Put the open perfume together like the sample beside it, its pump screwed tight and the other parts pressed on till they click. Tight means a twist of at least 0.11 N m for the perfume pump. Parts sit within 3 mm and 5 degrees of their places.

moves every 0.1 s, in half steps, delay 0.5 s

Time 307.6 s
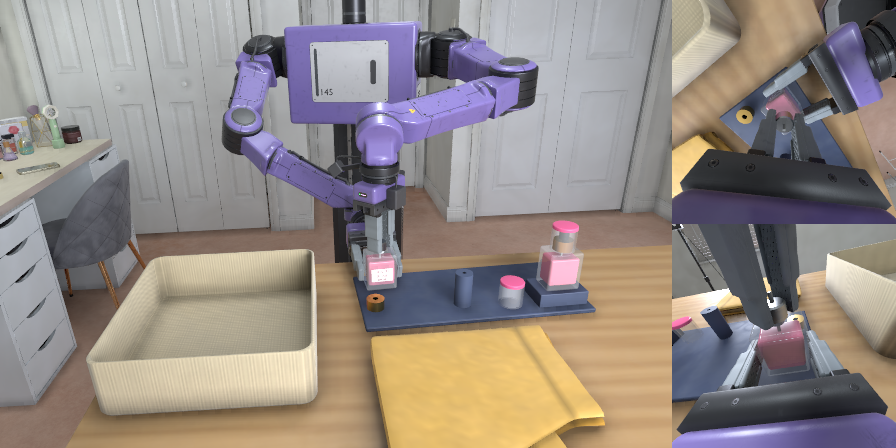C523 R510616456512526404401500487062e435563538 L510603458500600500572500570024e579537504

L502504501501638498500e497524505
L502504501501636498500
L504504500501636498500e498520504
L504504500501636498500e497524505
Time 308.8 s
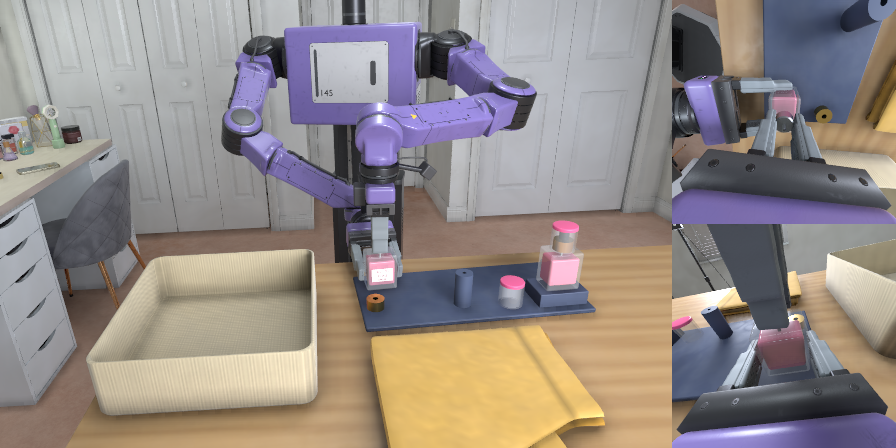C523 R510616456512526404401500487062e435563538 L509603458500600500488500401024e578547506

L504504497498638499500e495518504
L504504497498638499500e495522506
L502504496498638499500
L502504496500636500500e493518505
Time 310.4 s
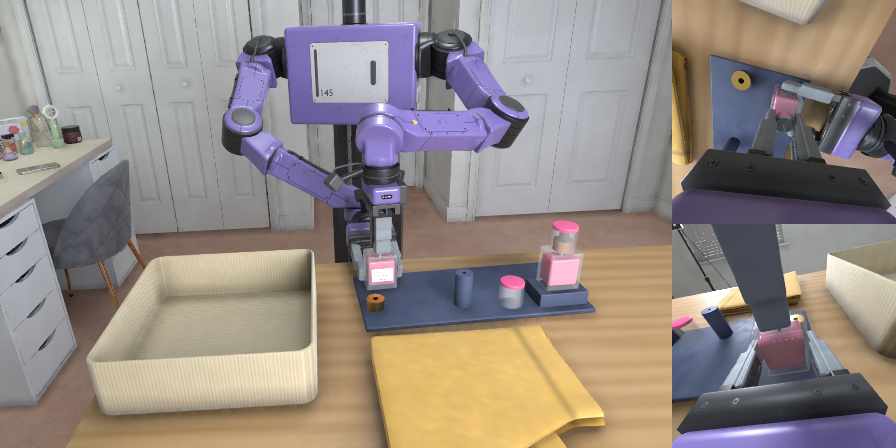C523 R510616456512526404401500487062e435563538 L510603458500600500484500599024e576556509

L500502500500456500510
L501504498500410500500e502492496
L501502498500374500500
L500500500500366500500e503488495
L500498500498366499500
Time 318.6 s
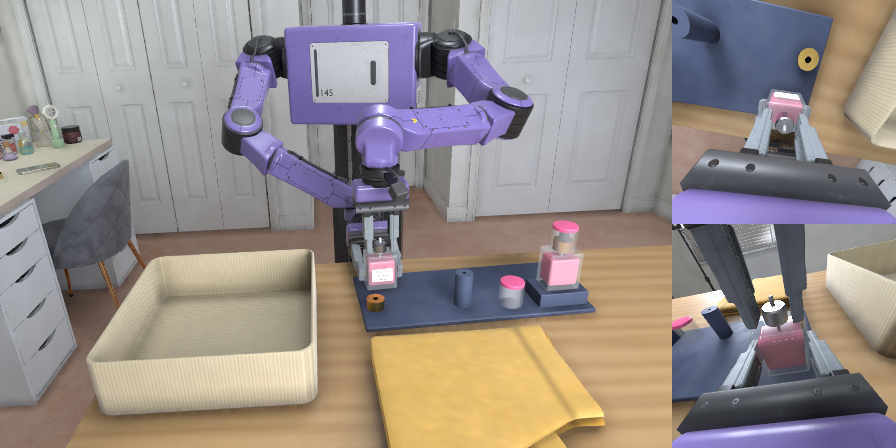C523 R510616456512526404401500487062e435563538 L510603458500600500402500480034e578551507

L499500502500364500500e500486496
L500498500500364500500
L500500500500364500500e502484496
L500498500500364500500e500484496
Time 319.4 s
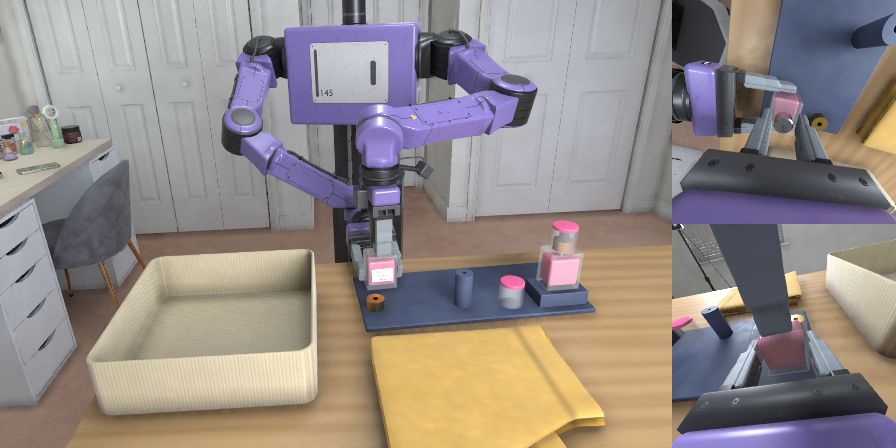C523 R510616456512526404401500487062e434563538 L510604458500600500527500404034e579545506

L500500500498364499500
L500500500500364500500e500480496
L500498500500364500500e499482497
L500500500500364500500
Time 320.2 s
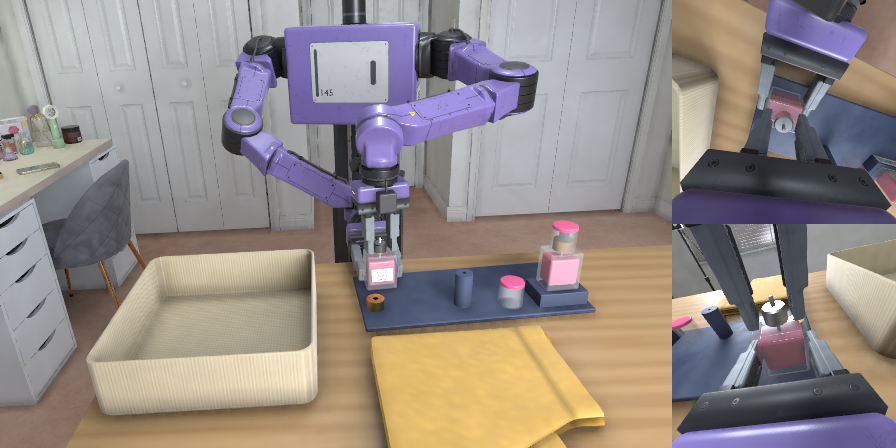C523 R510616456512526404401500487062e434563538 L510603458501600500594499534034e579538504

L500498500500498500500
hold
L500500500
L500500500500508500466
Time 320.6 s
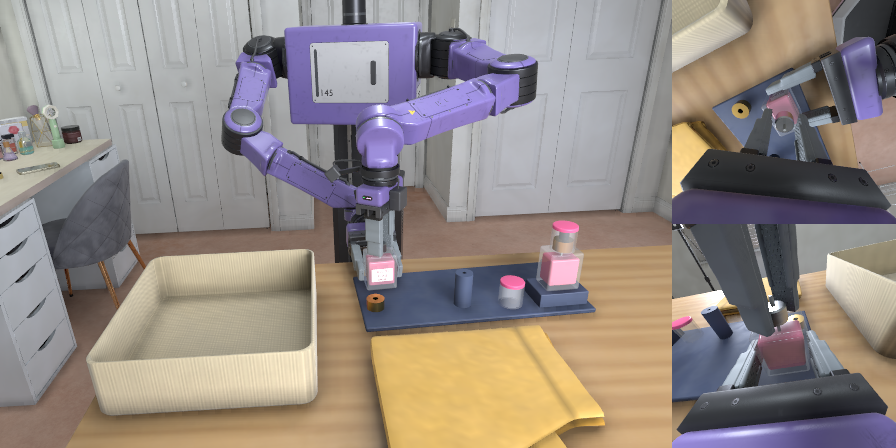C523 R510616456512526404401500487062e434563538 L510604458501600500545499589034e578535504

L500500500500546500500e503514504
L500500500502590501500
L500500500502622501500e503520504
L500500500502634501500e503520504
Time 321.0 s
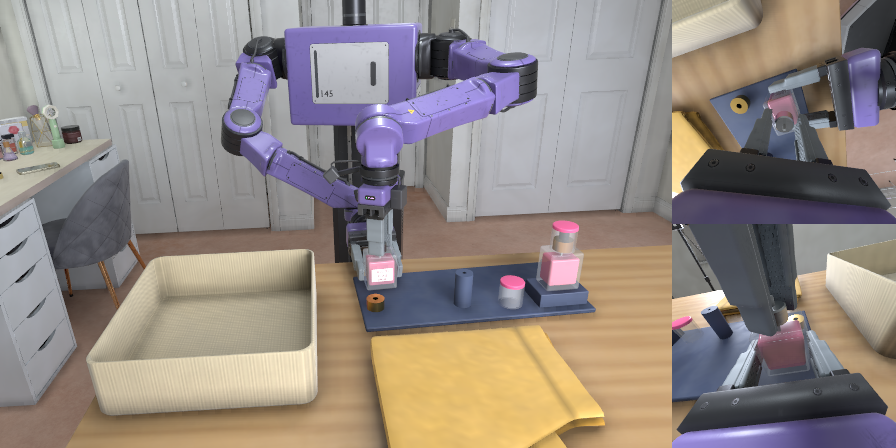C523 R510616456512526404401500487062e434563538 L510603458501600500540500592034e578535504

L500500500500636500500
L500500500500636500500e503520504
L502500501500636500500e502524505
L502500501500636500500
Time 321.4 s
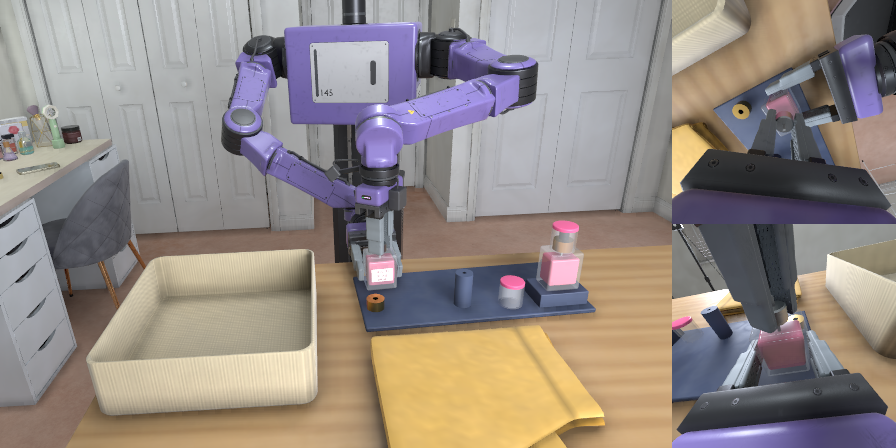C523 R510616456512526404401500487062e435562538 L510603458501600500559500581024e579536504

L502500501500636500500e500520504
L502500501501636498500
L502500501501636498500e496518503
L502500501501636498500e496518503
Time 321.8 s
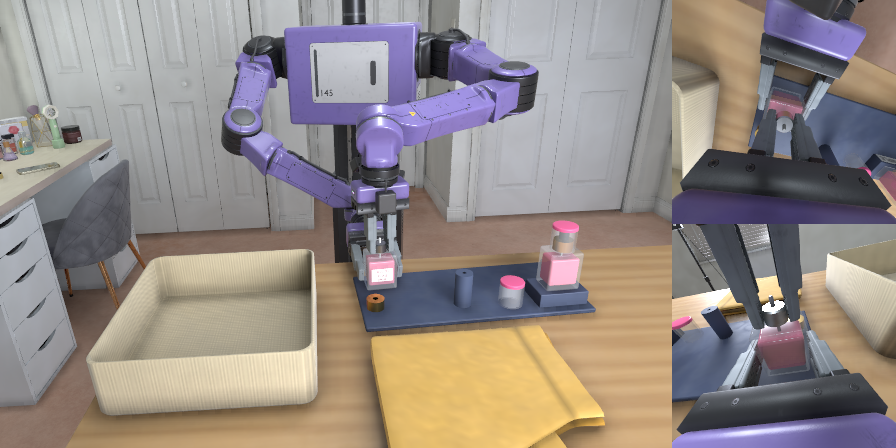C523 R510616456512526404401500487062e434563538 L510604458500600500599500512024e579539505

L502500501500636500500e498520504
L503500499500636500500e497522505
L503500499500636500500
L503500499501636498500e495518504
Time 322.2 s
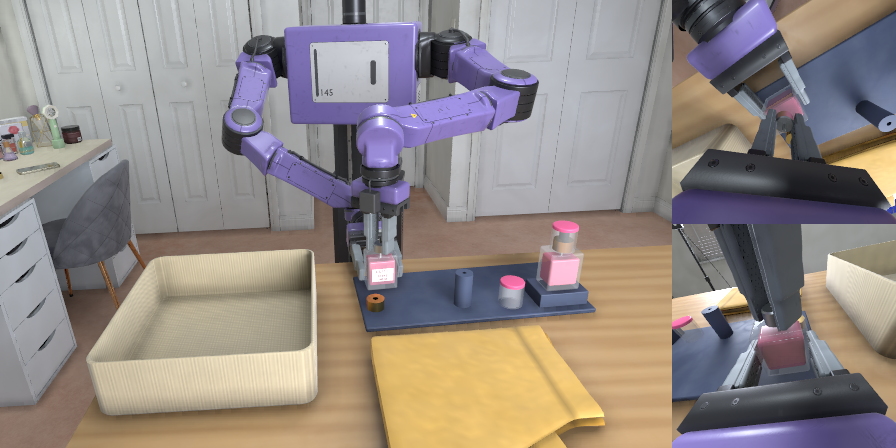C523 R510616456512526404401500487062e435563538 L510604458500600500577500436024e579543505

L501500498499636497500
L501500498498636499500e495518504
L501500498500636500500
L503500499500636500500e496522507
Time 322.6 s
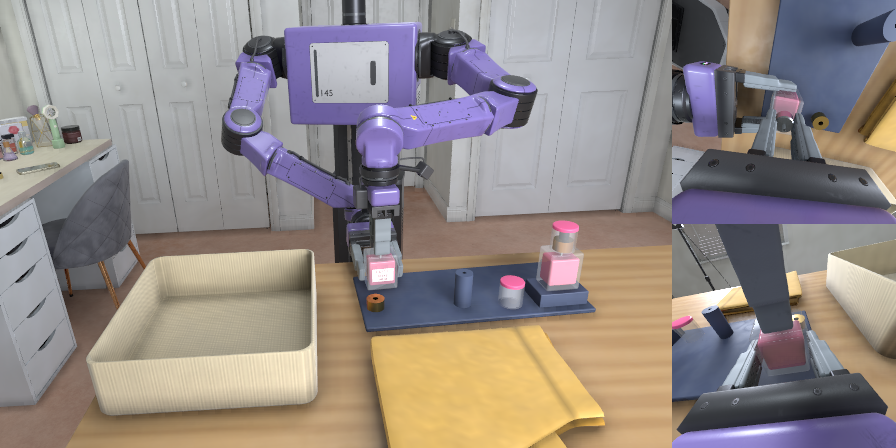C523 R510616456512526404401500487062e435563538 L510604458500600500505500400024e579546506

L503500499500636500500
L501500498500636500500e495520506
L501500498500636500500
L501500498500636500500e493518505
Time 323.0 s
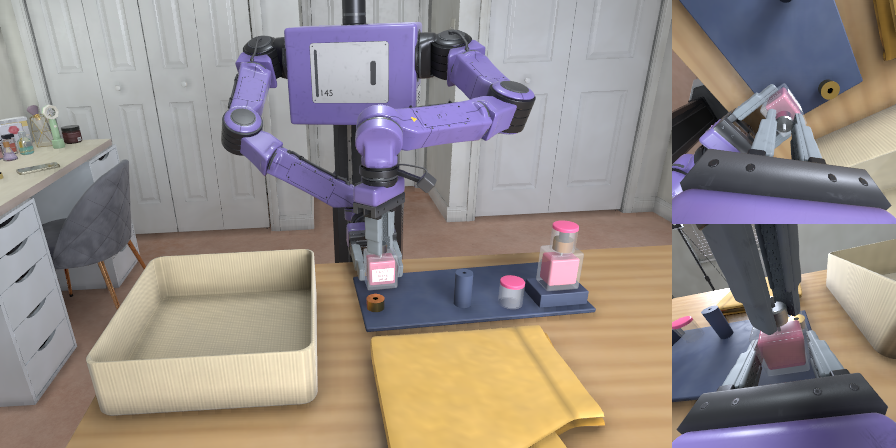C523 R510616456512526404401500487062e435563538 L510604458500600500430500428024e578549507

L501500498498636499500
L500500500498636499500e493518505
L500500500498636499500
L500500500500628500500e493516505
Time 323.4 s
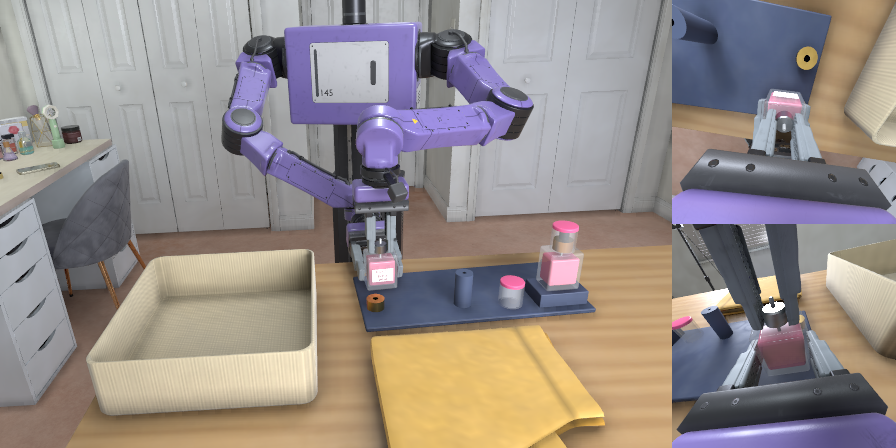C523 R510616456512526404401500487062e435563538 L510604458500600500400500503024e577552508

L500500500500590500500
L500500500501546498500
hold
hold
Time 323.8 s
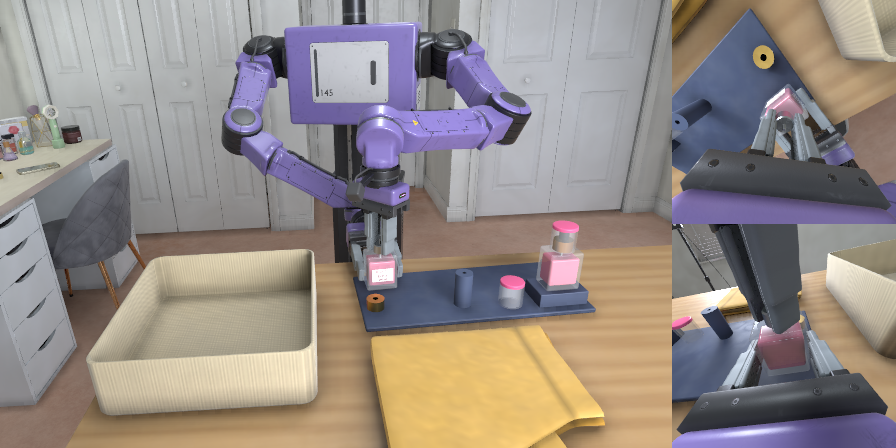C523 R510616456512526404401500487062e435563538 L510604458500600500434500575024e577555509

hold
L498500499500462500510
L498500499500424500500e504492497
L500498500500392500500
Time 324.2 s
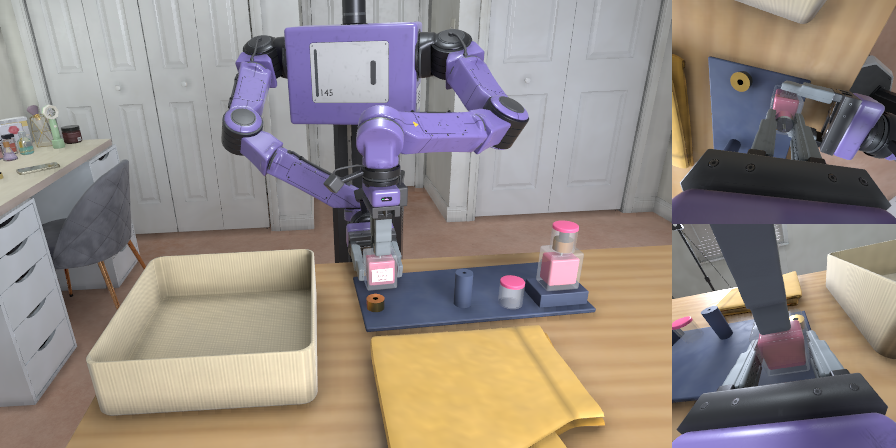C523 R510616456512526404401500487062e435563538 L510604458500600500487500599024e576557509

L500500500498386499500e504492497
L500498500498386499500
L499500502500386500500e504492497
L500498500500384500500
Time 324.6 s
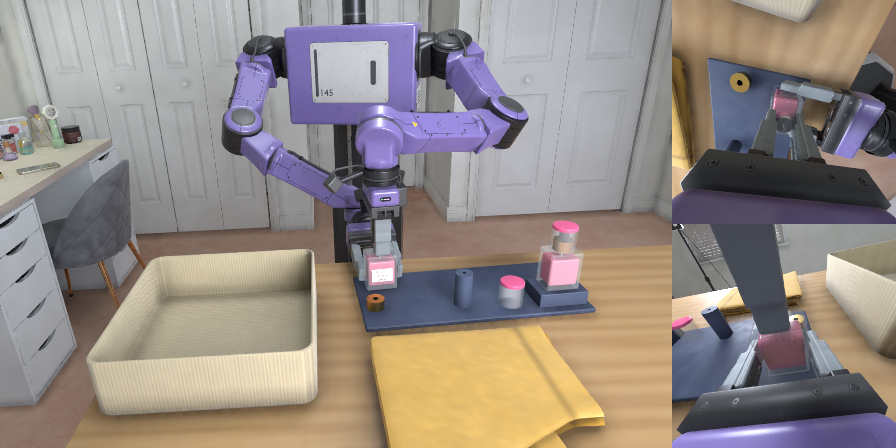C523 R510616456512526404401500487062e435563538 L510604458500600500484500599034e576556509

L500500500500384500500e504490497
L500500500500384500500
L499500502500386500500e504490497
L500498500500386500500
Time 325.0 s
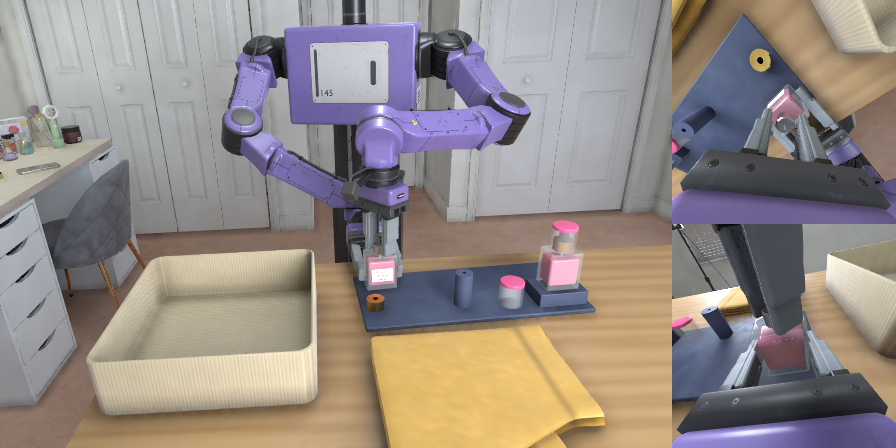C523 R510616456512526404401500487062e434563538 L510604458501600500427500568034e576554508

L500500500500392500500e502490496
L500500500500424500500
L500500500500460500500
hold
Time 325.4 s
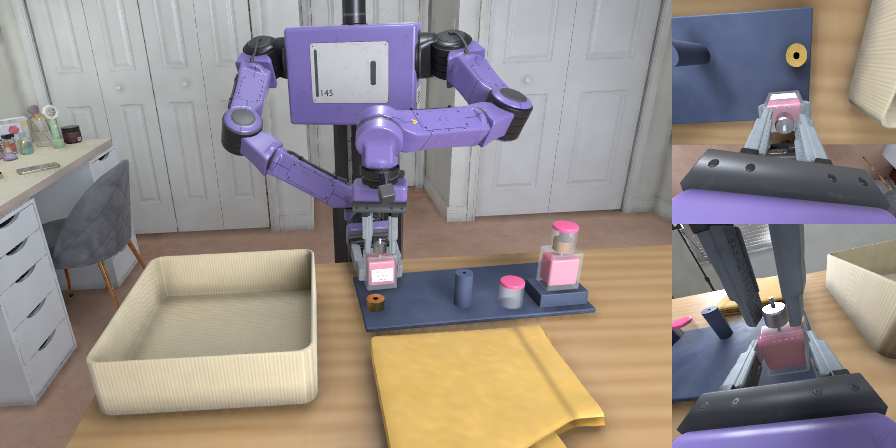C523 R510616456512526404401500487062e434563538 L510604458500600500400500505034e577552508

hold
hold
L499500502500540500466
L499500502500578500500e498512504
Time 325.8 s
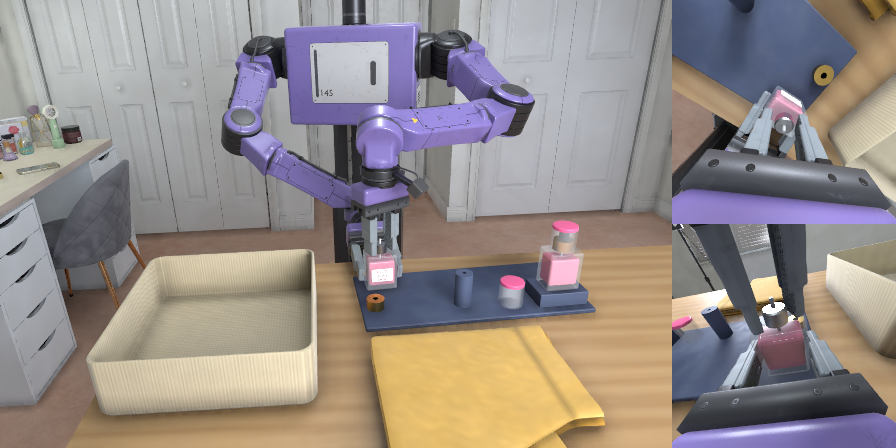C523 R510616456512526404401500487062e434563538 L510604458500600500417500445034e578550507

L499500502500608500500
L499500502500614500500e496520507
L502500501500614500500
L502500501500612500500e497516505
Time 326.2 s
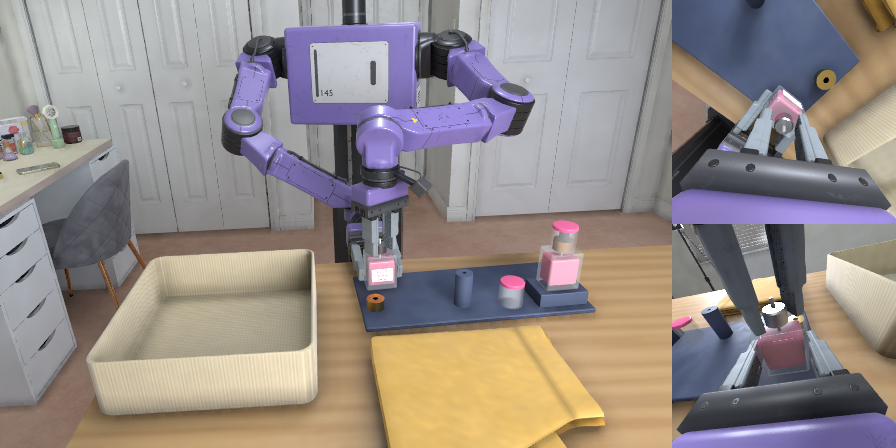C523 R510616456512526404401500487062e434563538 L510604458500600500420500440034e578550507

L502500501500600500500
L502500501500586500500
L502500501500574500500e496508503
L502500501501570498500
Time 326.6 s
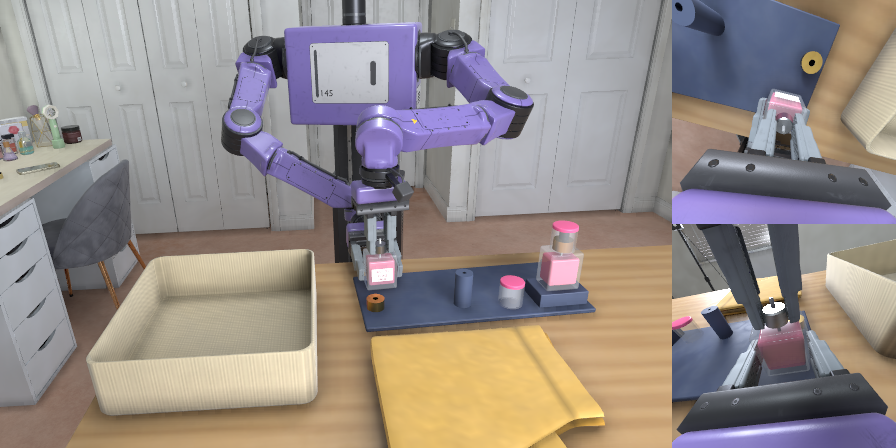C523 R510616456512526404401500487062e434563538 L510604458500600500401500490024e577552507

L502500501501568498500e495512504
L502500501501568498500
L503500499500568500500
L503500499500570500500e498508504
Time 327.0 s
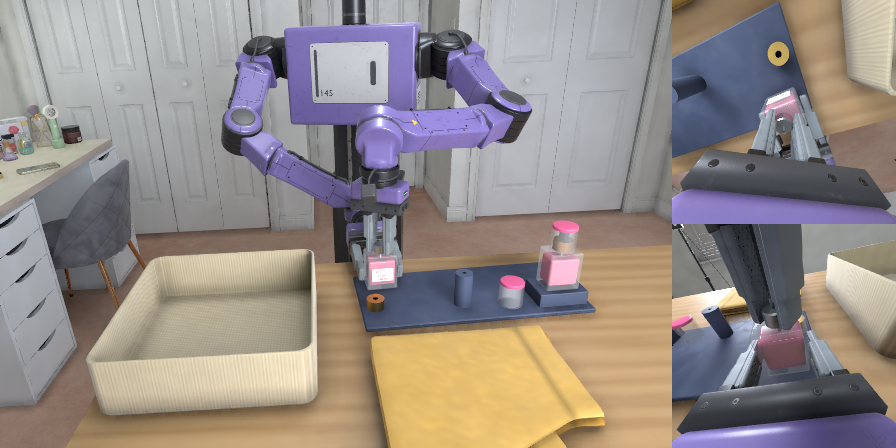C523 R510616456512526404401500487062e435563538 L510604458500600500413500549024e577554508

L503500499500570500500
R498500499500500500500 L503500499500566500500
L501500498500548500500
hold
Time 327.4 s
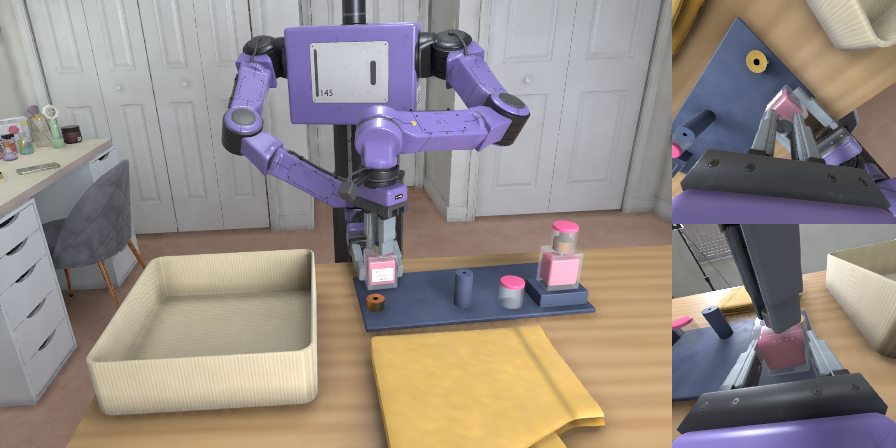C523 R510616456512526404401500487062e435563538 L510604458500600500441500580024e576555509

hold
L500500500
hold
L500500500498502499520
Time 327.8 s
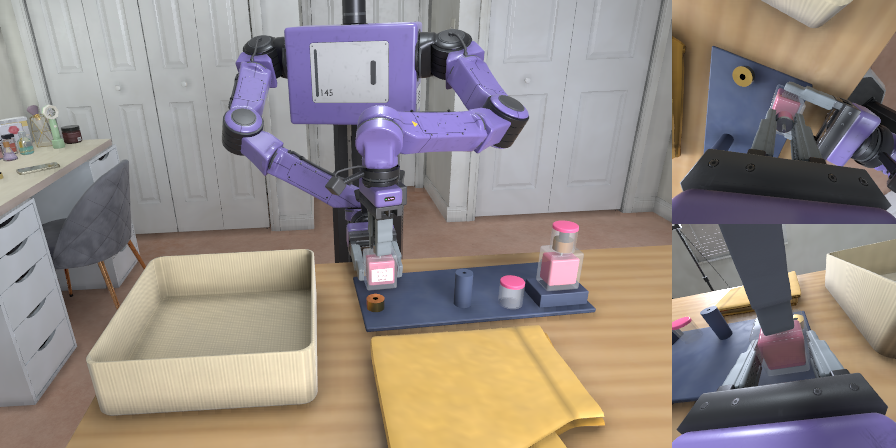C523 R510616456511526404401500488062e435563538 L510604458500600500477500597024e576556509

hold
hold
hold
L500498500
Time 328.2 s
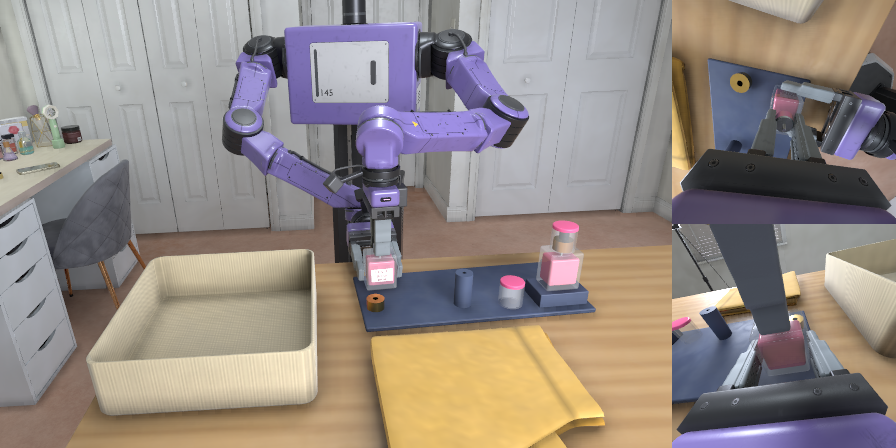C523 R510616456511526404401500488062e435563538 L510604458500600500488500599024e576556509

L500488500e498500499
L500474500500496500500e497494496
L497454494501482503500e497482492
L496442482500462504500e494468486
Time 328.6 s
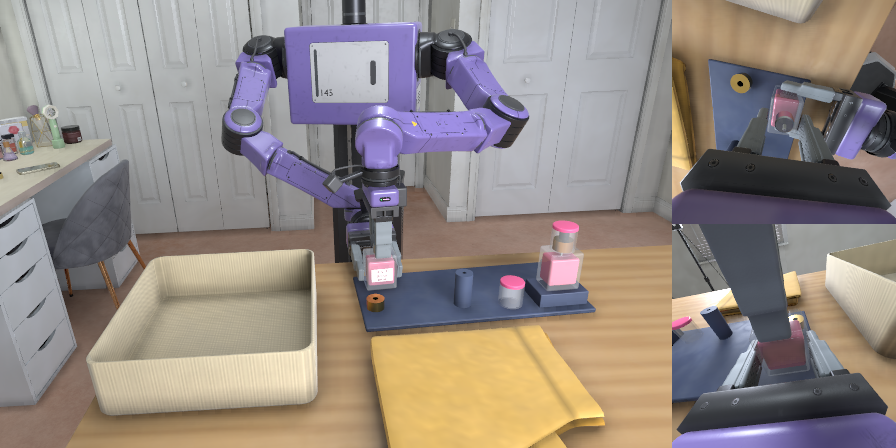C523 R510616456512526404401500488062e435563538 L510604458500600500489500599044e576556509

L491456457499436506500e481470485
L486486436496416507500e465480486
L483522425495404509500e455494490
L484544424492402507500e453502495
L487558434492410507500e459508501
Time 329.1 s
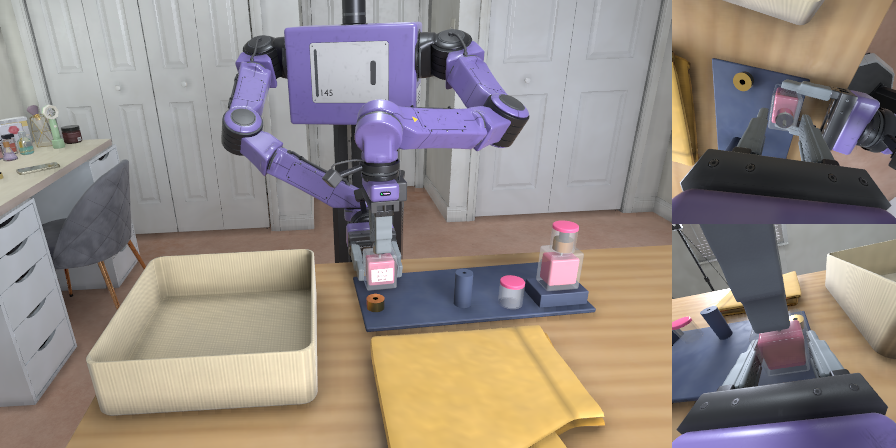C523 R510616456512526404401500488062e435563538 L510600458500600500486500599044e576555509

L491558448491420504500e463508501
L494548465494442503500e475508505
L497536480495462502500
L498522490496480500500
